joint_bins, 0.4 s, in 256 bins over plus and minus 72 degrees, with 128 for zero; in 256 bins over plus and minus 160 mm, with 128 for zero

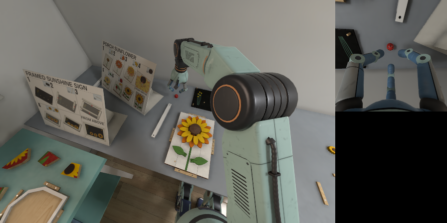R joints -32 36 61 -6 65 -31, 547 336 91, 10 7 -99, 43 90 11, 37, tips 0 -27 147, 23 13 146, -23 13 146. Torso joints 117. Base. Camera 58 233 574, 53 18 -83, 32 -95 0

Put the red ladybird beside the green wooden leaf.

129 146 103 129 145 132 68 128 128 128 128 128 128 128 128 128 128 128 128 128
